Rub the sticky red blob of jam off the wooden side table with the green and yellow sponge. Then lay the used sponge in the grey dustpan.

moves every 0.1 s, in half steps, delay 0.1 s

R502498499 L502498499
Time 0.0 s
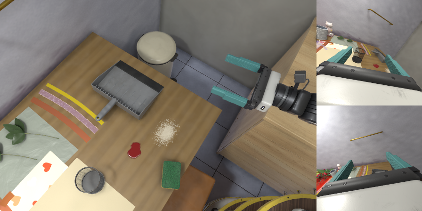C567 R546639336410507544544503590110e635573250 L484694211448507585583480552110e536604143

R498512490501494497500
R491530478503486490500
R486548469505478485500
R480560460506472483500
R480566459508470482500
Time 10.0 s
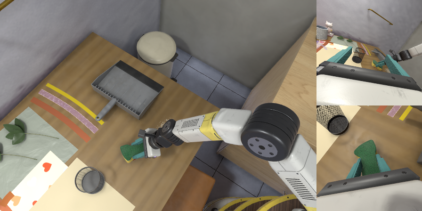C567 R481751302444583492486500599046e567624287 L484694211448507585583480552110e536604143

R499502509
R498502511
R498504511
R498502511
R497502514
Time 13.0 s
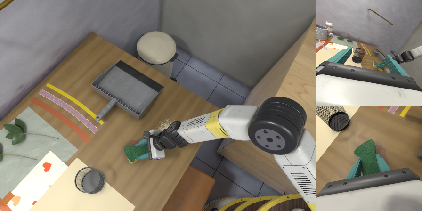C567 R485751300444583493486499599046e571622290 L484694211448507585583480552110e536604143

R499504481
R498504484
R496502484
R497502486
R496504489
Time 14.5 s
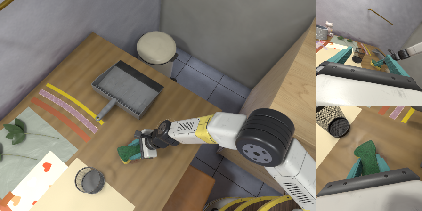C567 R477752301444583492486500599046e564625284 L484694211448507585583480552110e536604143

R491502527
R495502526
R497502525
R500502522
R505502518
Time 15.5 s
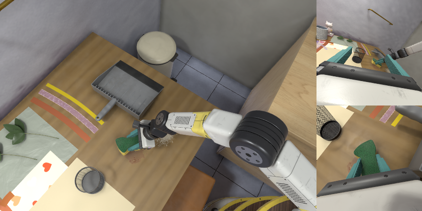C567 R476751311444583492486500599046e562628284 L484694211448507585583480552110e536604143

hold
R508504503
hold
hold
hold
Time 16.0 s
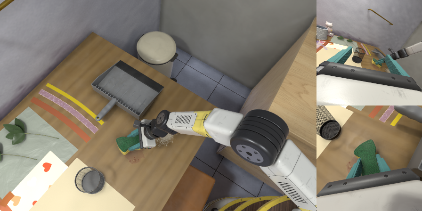C567 R476752311444582492486500599046e563628285 L484694211448507585583480552110e536604143

hold
hold
hold
R517502504
R527502504
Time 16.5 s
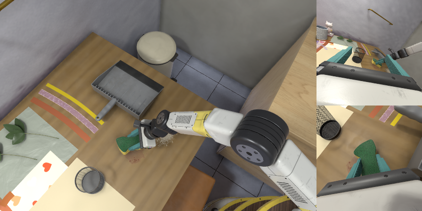C567 R476751311444582492486500599046e563628285 L484694211448507585583480552110e536604143

R532504499
R528504489
R525504482
R523504476
R520504473
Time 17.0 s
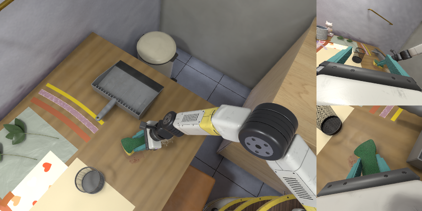C567 R482751309444582493486499599046e567625287 L484694211448507585583480552110e536604143

R519504471
R516504468
R514504471
R513504473
R513504473
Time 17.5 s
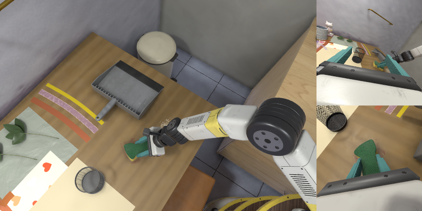C567 R486751303444583493486499599046e571623290 L484694211448507585583480552110e536604143

R513504473
R512504476
R511504479
R512504480
R511504479
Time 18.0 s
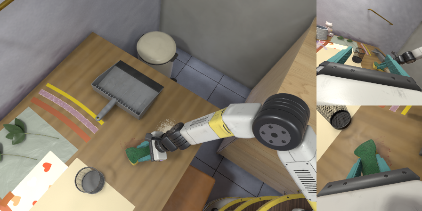C567 R487751299444583493486499599046e574622293 L484694211448507585583480552110e536604143

R511504483e491500493
R509504484e485498484
R507504484e486500486
R506504487
R507504491
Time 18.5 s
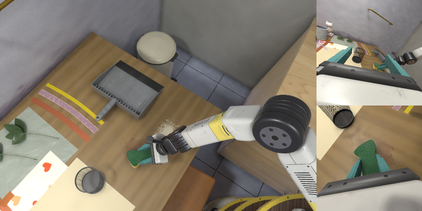C567 R488751296444583493486499599046e573621291 L484694211448507585583480552110e536604143

hold
R505504492
hold
hold
hold
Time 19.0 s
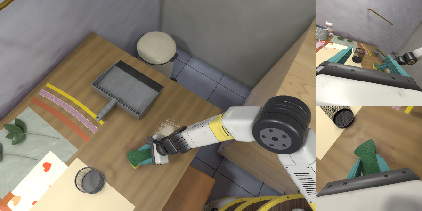C567 R489751296444583493486499599046e573620290 L484694211448507585583480552110e536604143

R503504503
R501504515
R500504523
R500504528e492512501
R499504530e489510498
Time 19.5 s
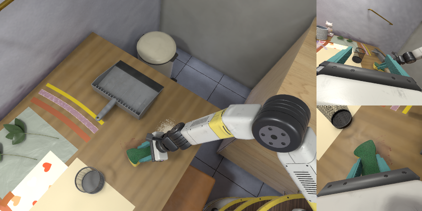C567 R488751299444583492486500599046e573622291 L484694211448507585583480552110e536604143

R501504532
R499502530
R499502530
R500502528
R501502525
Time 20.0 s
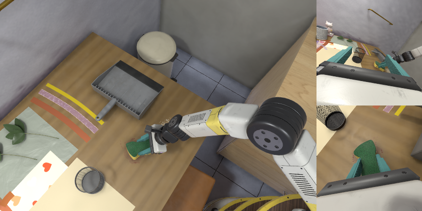C567 R487752306444583492486500599046e571623290 L484694211448507585583480552110e536604143

R501502525
R500502523
R500502522
R501504519
R501502519
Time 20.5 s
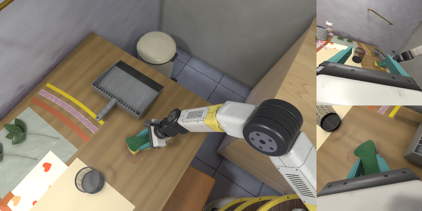C567 R486752312444583491486501599046e570624290 L484694211448507585583480552110e536604143

R502502516
R501502515
R501502515
R502504512
R504504509
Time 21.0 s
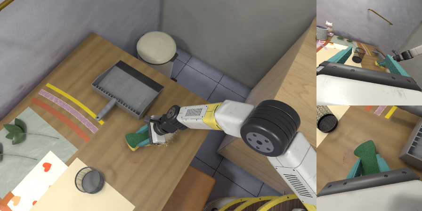C567 R486752316444583492486500599046e569626290 L484694211448507585583480552110e536604143

hold
R504502505
R504502505
hold
hold
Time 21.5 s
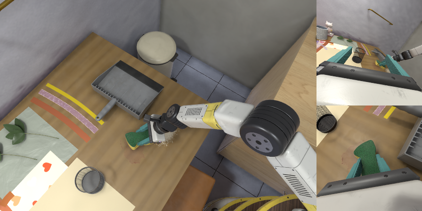C567 R486752317444583492486500599046e569626290 L484694211448507585583480552110e536604143

hold
hold
hold
hold
hold
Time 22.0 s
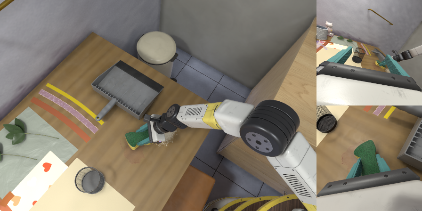C567 R486752317444583492486500599046e569626290 L484694211448507585583480552110e536604143

R503480503
R503454503
R503426501500506500500
R500410506500512500500
R497410531501516502500
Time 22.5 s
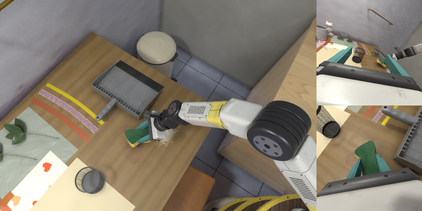C567 R486740318444583494489500599045e570619286 L484694211448507585583480552110e536604143

R493424559501520502500
R487452584501522502500
R484478598501520502500
R487494606501520502500
R486498608501522504500
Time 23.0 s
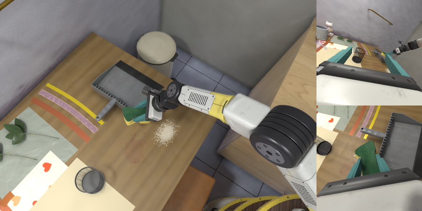C567 R483726338443582505508500600045e569615282 L484694211448507585583480552110e536604143

R486498608501522504500
R485500606501522504500
R486512604501522504500
R487528595501522504500
R492554569501522504500
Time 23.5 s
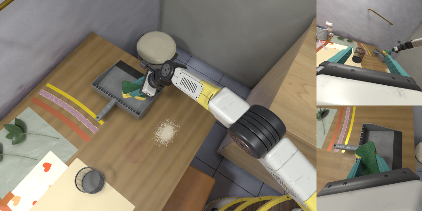C567 R478728368443581517528500596045e564634290 L484694211448507585583480552110e536604143

R495572538501518504500
R500572517503512501500
R501560504
R501544497
R503532497
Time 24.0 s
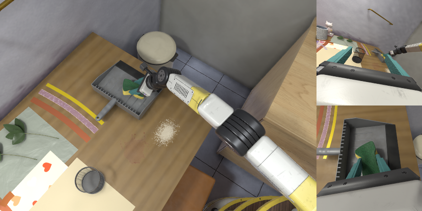C567 R477746376445580523539500592045e562652295 L484694211448507585583480552110e536604143

R504514499
R504504499
hold
hold
R503500497500500500540
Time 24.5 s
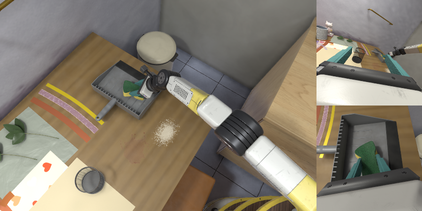C567 R477749376445580524539500592045e562655296 L484694211448507585583480552110e536604143

R503500497500500500540
R501500497500500500540
R501500497500500500540
R503500497500500500540
R504498499500500500540
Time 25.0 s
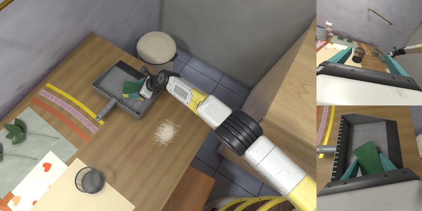C567 R477749376445580524539500592077e562655296 L484694211448507585583480552110e536604143

R502496499500500500524
hold
hold
hold
R503492497
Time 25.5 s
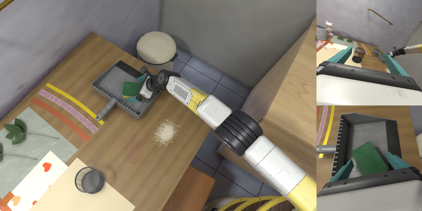C567 R477749376445580524539500592110e562656296 L484694211448507585583480552110e536604143

R505474496
R507452495
R515430494
R522420491
R529422487
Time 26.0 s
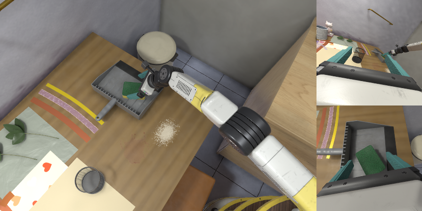C567 R480738375445580524539500592110e562647294 L484694211448507585583480552110e536604143

R532430483
R533440485
R529452487
R518474491
hold
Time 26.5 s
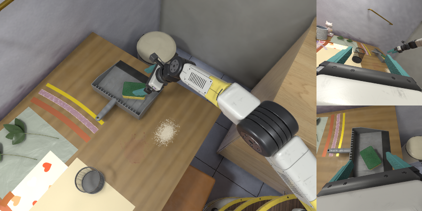C567 R487722372445580524539500592110e568627290 L484694211448507585583480552110e536604143

hold
hold
R502496499
hold
hold
